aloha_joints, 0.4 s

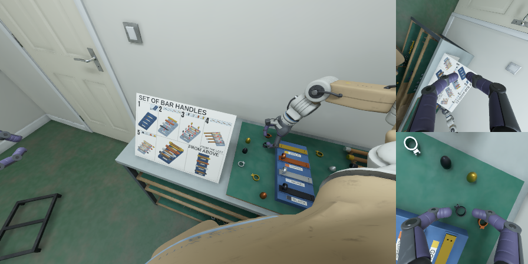R joints 54 81 -72 89 -61 4 122, 332 -518 860, 17 17 -97, 89 -44 8, 35, tips 0 -26 130, 0 25 131. L joints 120 71 -108 119 -46 6 -47, 463 271 1130, 55 -50 -67, 77 0 64, 14, tips 0 16 146, 0 -15 147. Torso joints 546. Base. Head -26 49. Camera 87 -35 1412, 59 -29 -75, -44 -90 0
[2.102, 1.236, -1.884, 2.074, -0.803, 0.110, -0.812, 0.11, 0.000, 0.016, 0.146, 0.000, -0.015, 0.147, 0.950, 1.411, -1.261, 1.550, -1.057, 0.066, 2.130, 0.28, 0.000, -0.026, 0.130, 0.000, 0.025, 0.131, 0.546, 0.000, 0.000, 0.000, -0.452, 0.850]

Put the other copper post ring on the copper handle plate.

[2.105, 1.241, -1.882, 2.080, -0.806, 0.110, -0.810, 0.11, 0.000, 0.016, 0.146, 0.000, -0.015, 0.147, 1.255, 1.013, -1.550, 1.047, -1.339, -0.214, 1.993, 0.27, 0.000, -0.026, 0.130, 0.000, 0.025, 0.131, 0.545, 0.000, 0.000, 0.000, -0.451, 0.850]
